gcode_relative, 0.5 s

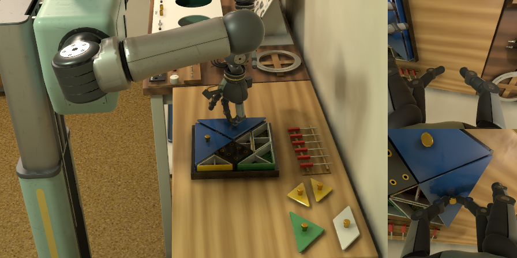R 415 120 74, -5 11 -99, -46 88 13, 9, tips 0 -14 144, 23 82 144, 0 13 146, -23 82 144. L 475 348 154, -1 -16 -99, 3 99 -16, 29, tips 0 24 145, 23 -103 129, 0 -23 146, -23 -97 134. Camera 306 -1386 1036, 0 84 -55, 100 -3 -4

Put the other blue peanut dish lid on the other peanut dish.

T1 G91 G1 X0.2 Y-0.3 Z-7.9 A0.0 B0.0 C0.0 S11.0
T1 M100 (thumb) 0.0 -20.0 9.7
T1 M100 (middle) 0.0 31.1 17.0
T2 G91 G1 X0.0 Y0.0 Z0.0 A0.0 B0.0 C0.0 S29.5
